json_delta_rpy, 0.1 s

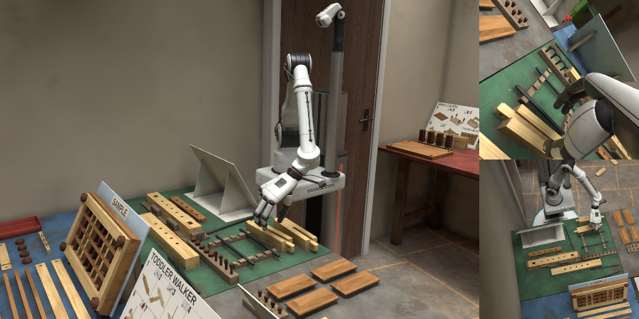R 387 306 863, 4 -26 -96, 100 7 3, 67, tips 21 23 177, 34 110 178, 9 111 178, -14 57 94, -30 56 85. Base. Camera 1351 1583 1595, -52 -81 -29, -84 54 0

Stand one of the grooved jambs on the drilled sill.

{"arm": {"position": {"x": -4.2, "y": -1.2, "z": -8.7}}}
